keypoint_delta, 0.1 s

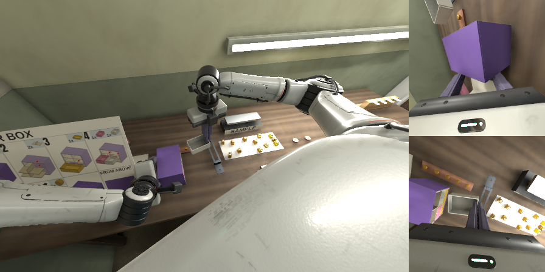R 10 447 364, 0 100 1, 88 -1 47, 2. L -189 498 258, -17 70 70, 16 72 -68, 70. Base. Camera 553, 0 76 65, 100 0 0

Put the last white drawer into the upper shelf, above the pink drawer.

R511494453505500501498500495 L500500500499497503500503497 B500500500
